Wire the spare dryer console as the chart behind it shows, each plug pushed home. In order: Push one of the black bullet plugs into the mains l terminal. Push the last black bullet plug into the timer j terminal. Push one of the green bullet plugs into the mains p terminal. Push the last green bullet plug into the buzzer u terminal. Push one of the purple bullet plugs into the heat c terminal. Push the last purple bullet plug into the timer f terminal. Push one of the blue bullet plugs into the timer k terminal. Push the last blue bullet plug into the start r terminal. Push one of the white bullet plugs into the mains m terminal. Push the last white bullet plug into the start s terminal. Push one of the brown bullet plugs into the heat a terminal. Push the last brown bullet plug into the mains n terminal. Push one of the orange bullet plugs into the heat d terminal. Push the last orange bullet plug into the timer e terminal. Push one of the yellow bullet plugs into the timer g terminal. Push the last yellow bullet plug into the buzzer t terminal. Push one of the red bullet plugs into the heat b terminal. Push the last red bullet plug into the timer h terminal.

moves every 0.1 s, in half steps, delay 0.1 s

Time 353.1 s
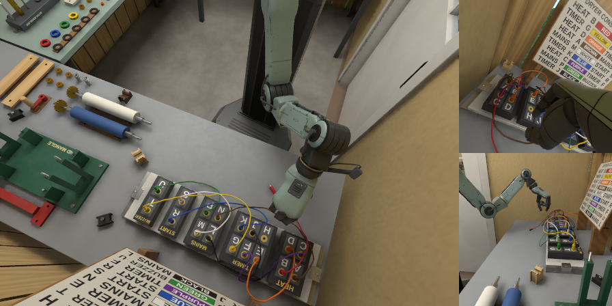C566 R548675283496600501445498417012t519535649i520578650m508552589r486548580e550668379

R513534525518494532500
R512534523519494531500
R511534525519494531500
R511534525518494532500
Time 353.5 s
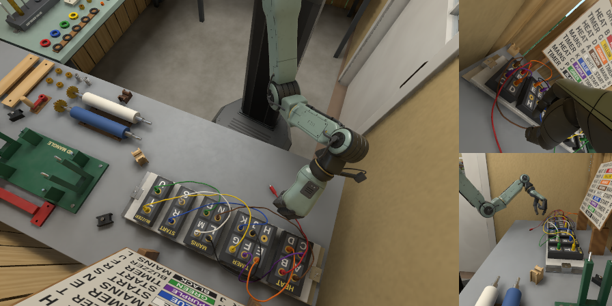C566 R550682289472595514449497414012t519535649i520578650m508552589r486548580e555668381

R511536525518494532500
R511536525519494531500
R511536525519494531500
R511536525516496532500
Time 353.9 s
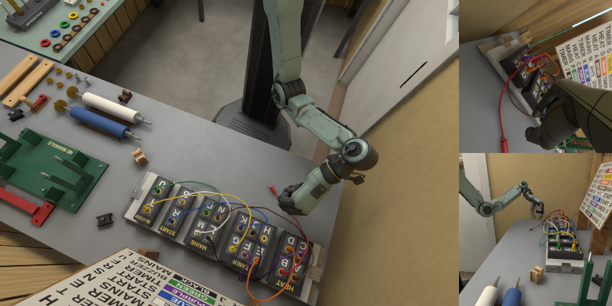C566 R551690295449582525454498411012t519535649i520578650m508552589r486548580e560669384

R510536526516496532500
R508536526517494530500
R503534523515494524500
R499530522512496521500
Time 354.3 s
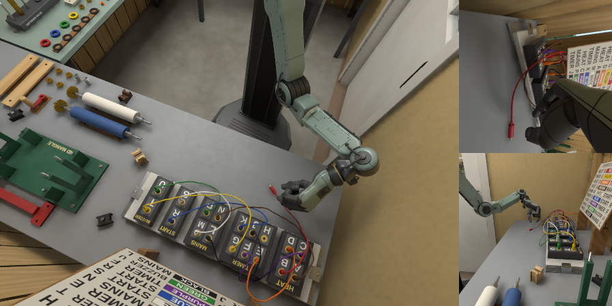C566 R552697301430564532458499409012t519535649i520578650m508552589r486548580e563670387

R494522517508498512500
R493514510504500506500
R494508504
hold
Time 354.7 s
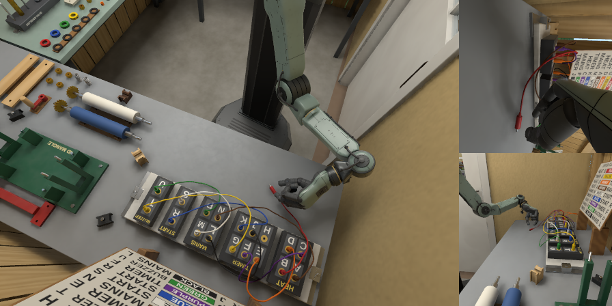C566 R551701304424556534459500409012t519535649i520578650m508552589r486548580e563670388

hold
hold
R495512502
R489524504500498500500
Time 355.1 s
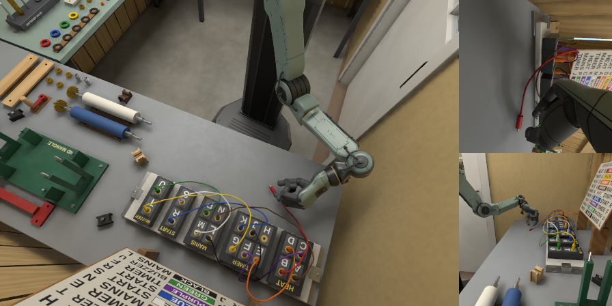C566 R550702304424556534459500409012t519535649i520578650m508552589r486548580e562671388

R487532505
R489532506
R494524504
R497514501
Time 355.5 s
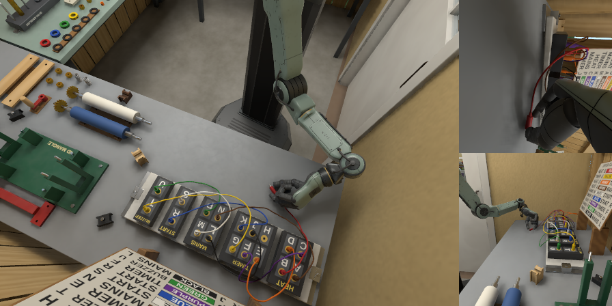C566 R548709305424556534459500409012t519535649i520578650m508552589r486548580e561672390

hold
hold
Rt500501500i500499500
Rt500505500i500496500
hold
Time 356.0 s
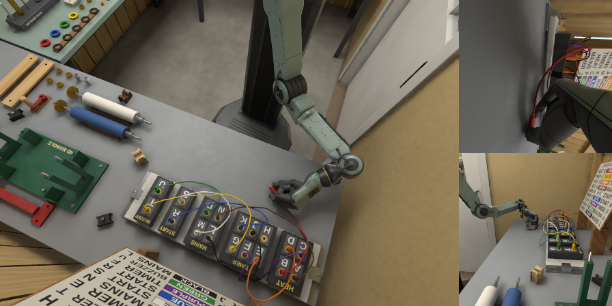C566 R548709305424556534459500409010t519536649i520578650m508552589r486548580e561672390

Rt500505500i501495500
R500502500501500498500t500504500i501494500
Rt500504500i501494500
Rt500504500i501493500
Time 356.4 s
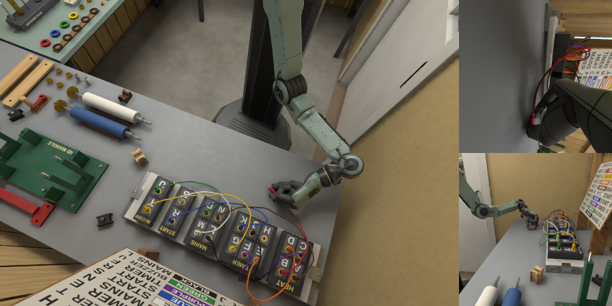C566 R548709305424556534459500409004t519541649i521575651m508552590r486548580e561672390

Rt500501500i501496499
Rt500504499i501492498m500500499r500500499
Rt501506498i502490497m500500496r500500496
Ri501491497
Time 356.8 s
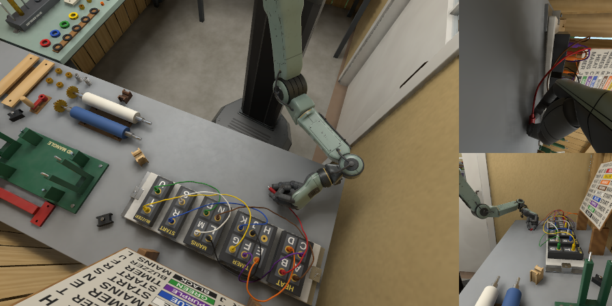C566 R548709305424556533459500409000t519543649i521572651m508553587r486548577e561672390

Rt501507498i501491497m500500496r500500496
Ri501492498m500500496r500500497
Rr500500497
Rm500500496r500501497
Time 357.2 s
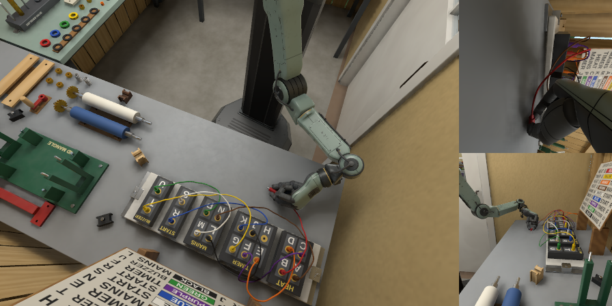C566 R548709305424556534459500409000t519543648i521571651m508553583r487548574e561672390

hold
R499500502m500500496r500501497
R499496502
R499484502t502506498i501494498r500501498
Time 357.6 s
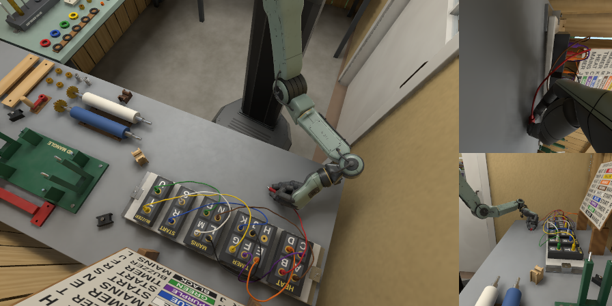C566 R548708305424556534459500409000t519543649i521571651m508553579r486550570e561672390

R499470497499500502500t502504499i501496499r500501500
R499454487494500504500m500500502r500500502
R498442475489500506500t501505499
R496440456481500509500i500496499
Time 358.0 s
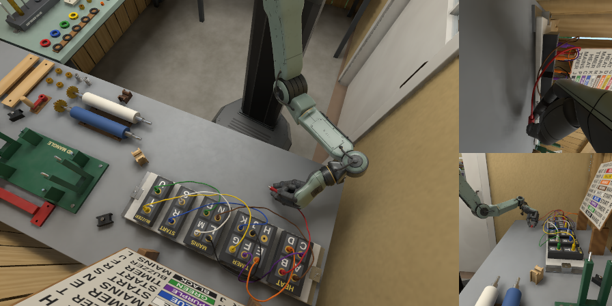C566 R548699302423556531460495409001t520542649i522571651m508553580r486550571e561671389

R494446440474498510500
R491464432470498513500
R491482428467498516500
R492498431467498516500
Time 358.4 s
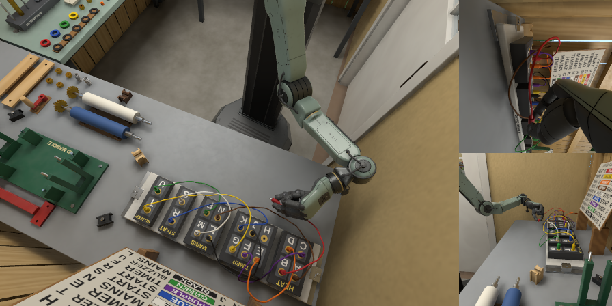C566 R546690287418554518462471412001t520542649i521571651m508553581r486550572e564667382

R492506435470498513500t501506498i501495498m500500501
R494510451479498508500t501507498i501494498m501500500
R495514467487498505500t501508498i501493498m500500499r500500499
R495512482m500500498r500501498
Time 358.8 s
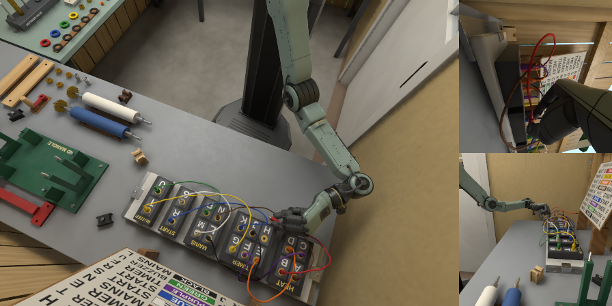C566 R544692275414550509465454418000t520543649i521571650m508553581r486550572e566661374

R497510492m500500498
Rt501506498i501494498
Rt501505499i501496499r500500501
Rm500500501r500499502
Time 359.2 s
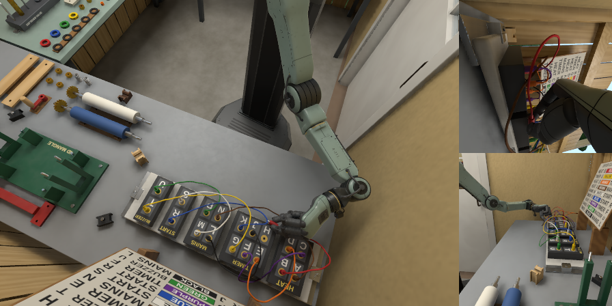C566 R544693274414550509465454419000t520542649i522570650m508553579r486551570e566660373

Rm500500502
Ri500496499
R500502500499500502500
hold
R498504499t501504499i500496499m500500502r500500502
